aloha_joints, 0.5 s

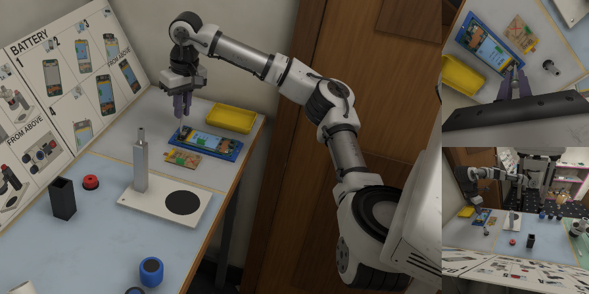R joints 61 103 -79 74 -80 104 -143, 784 -231 964, 0 0 -100, 38 93 0, 14. Torso joints 530. Base. Camera 281 561 1577, 34 -72 -61, -86 -50 10
[1.067, 1.794, -1.382, 1.294, -1.402, 1.809, -2.489, 0.13, 0.530, 0.000, 0.000, 0.000]

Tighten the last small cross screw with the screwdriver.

[1.074, 1.833, -1.439, 1.294, -1.349, 1.767, -1.374, 0.00, 0.530, 0.000, 0.000, 0.000]
